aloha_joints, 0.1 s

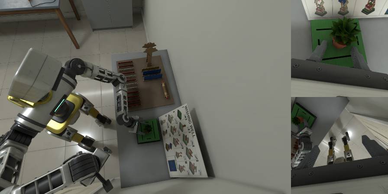R joints 132 28 -106 80 -56 101 -125, 450 -143 449, 0 0 -100, -10 -100 0, 110. L joints 40 28 -62 100 8 -84 74, 528 141 76, 64 17 -75, 26 -97 0, 62. Torso joints 461. Base. Camera 584 -62 1123, -13 38 -92, 91 42 4
[0.703, 0.482, -1.080, 1.748, 0.137, -1.468, 1.284, 0.57, 2.297, 0.493, -1.852, 1.395, -0.969, 1.768, -2.176, 1.00, 0.461, 0.000, 0.000, 0.000]

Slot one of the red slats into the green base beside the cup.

[0.689, 0.542, -1.050, 1.920, 0.220, -1.617, 1.325, 0.57, 2.297, 0.493, -1.852, 1.396, -0.969, 1.767, -2.175, 1.00, 0.461, 0.000, 0.000, 0.000]
